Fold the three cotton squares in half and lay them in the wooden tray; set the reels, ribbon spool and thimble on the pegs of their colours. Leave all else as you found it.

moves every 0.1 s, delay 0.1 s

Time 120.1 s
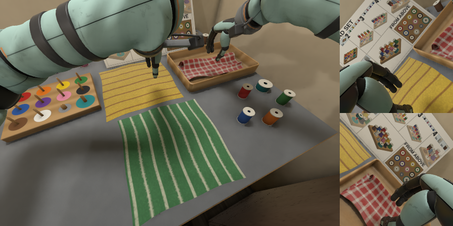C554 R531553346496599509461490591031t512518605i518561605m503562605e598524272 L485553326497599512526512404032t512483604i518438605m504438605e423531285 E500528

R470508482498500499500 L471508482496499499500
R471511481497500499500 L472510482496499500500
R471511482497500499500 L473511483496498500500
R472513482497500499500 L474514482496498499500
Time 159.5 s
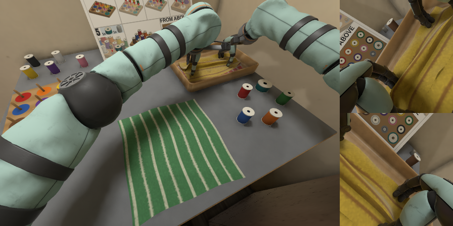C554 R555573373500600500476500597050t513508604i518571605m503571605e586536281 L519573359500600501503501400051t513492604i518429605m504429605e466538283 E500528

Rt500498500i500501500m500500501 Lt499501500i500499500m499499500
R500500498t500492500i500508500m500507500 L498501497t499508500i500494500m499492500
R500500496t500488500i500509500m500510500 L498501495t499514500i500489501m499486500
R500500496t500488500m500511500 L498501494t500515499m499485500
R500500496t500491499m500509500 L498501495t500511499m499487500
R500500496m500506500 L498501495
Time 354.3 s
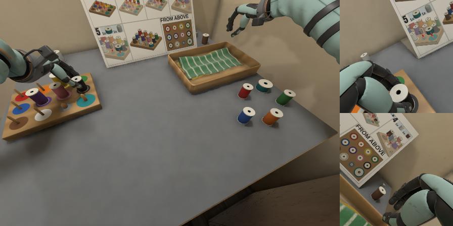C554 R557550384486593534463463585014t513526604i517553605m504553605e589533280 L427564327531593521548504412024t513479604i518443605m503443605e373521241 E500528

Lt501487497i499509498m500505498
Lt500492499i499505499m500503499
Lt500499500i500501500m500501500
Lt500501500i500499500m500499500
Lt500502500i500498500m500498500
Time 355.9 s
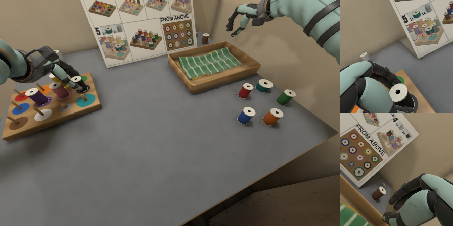C554 R557550384486593534463463585014t513526604i517553605m504553605e589533279 L427564327531593521548504412040t513487605i518434605m503434606e373521241 E500528

L500491499
L501488499
L501486499
L500484499
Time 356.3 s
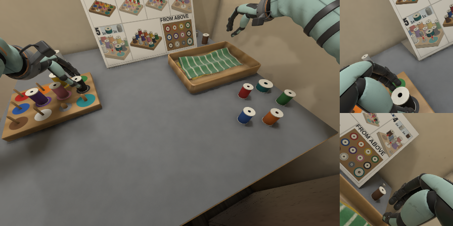C554 R557550384486593534463463585014t513526604i517553605m504553605e589533279 L428561327531593521548504412042t513488605i518434605m503434606e373520241 E500528

L499484500
L494488506499498500500
L487492513499496500500
L480493521499495500500
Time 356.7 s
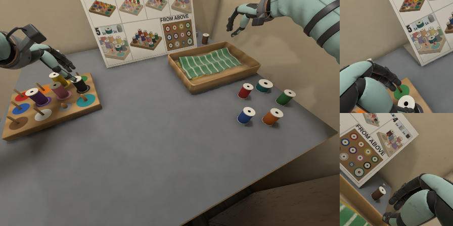C554 R557550384486593534463463585014t513526604i517553605m504553605e589533280 L426555328531593521549503413042t513488605i518434605m503434606e374519242 E500528

L476494527498494500500
L474495529498493500500
L473496529499493501500
L472497529500493501500
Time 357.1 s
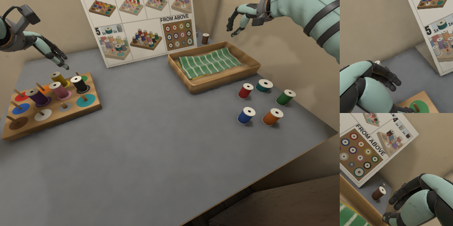C554 R557550384486593534463463585014t513526604i517553605m504553605e589533279 L415553341530593520557500418042t513488605i518434605m503434606e377520248 E500528

L472498529500492500500
L473499529501492500500e514502521
L473501529501492501500
L472501529501492501500
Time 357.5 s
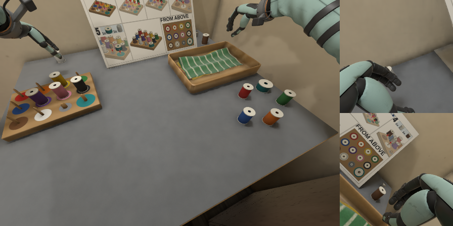C554 R557550384486593534463463585014t513526604i517553605m504553605e589533279 L402553355527593523566499425042t513488605i518434605m503433606e382521256 E500528

L473503529501492501500
L474504529501492501500
L475505528501492501500
L478508523
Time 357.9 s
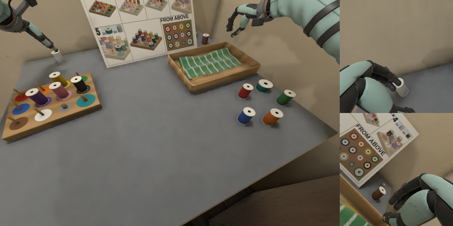C554 R557551384486593534463463585014t513526604i517553605m504553605e589533279 L390555368525594525574499433042t513488605i518434605m503433606e392524267 E500528

L482511518
L487510512
L492509508
L497510503
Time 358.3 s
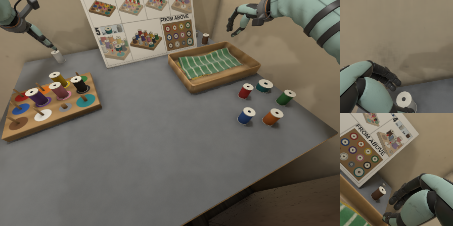C554 R557551384486593534463463585014t513526604i517553605m504553605e589533279 L383560376524594526576499435042t513488605i518434605m503433606e401529275 E500528

L500511499
L500511497
L501511497
L501509497
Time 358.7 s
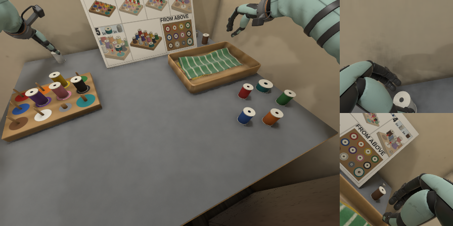C554 R557550384486593534463463585014t513526604i517553605m504553605e589533279 L382565377523594527576500435042t513488605i518434605m503433606e400531275 E500528

L501506497
L502503497
hold
hold
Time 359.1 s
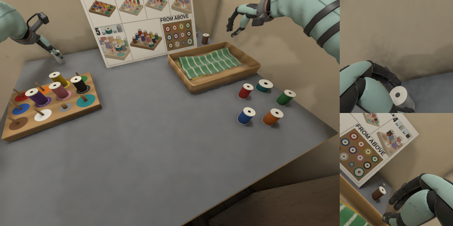C554 R557551384486593534463463585014t513526604i517553605m504553605e589533279 L382569377523594527576500435042t513488605i518434605m503433606e399533275 E500528

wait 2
L501498496
L502498495
L502498495
hold
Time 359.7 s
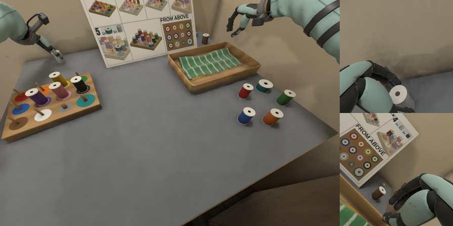C554 R557551384486593534463463585014t513526604i517553605m504553605e589533279 L382569377523594527576500435042t513488605i518434605m503433606e398532274 E500528

hold
Lt500498500i500502500m500502500
Lt500494500i500505500m500505500
Lm500505500
Lt500495500i500505500m500506500
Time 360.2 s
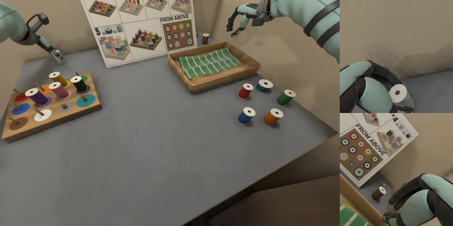C554 R557551384486593534463463585014t513526604i517553605m504553605e589533279 L382569376523594527576500435034t513484605i518437605m503437606e398532274 E500528

Lt500495500i500505500m500506500
Lt500495500i500505500m500506500
Lt500495500i500505500m500506500
Lt500499500i500505500m500501500
